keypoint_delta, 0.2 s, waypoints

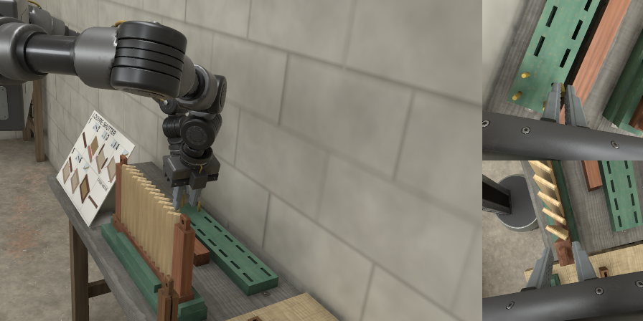R -80 486 984, -14 96 26, 86 -2 51, 30. L -123 665 1428, 18 95 -26, -72 -6 -69, 8. Base. Camera 790, 4 35 93, 100 -10 0

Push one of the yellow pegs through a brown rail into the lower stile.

R487500527496486546501482535 L494462492506474451493481439 B500500500
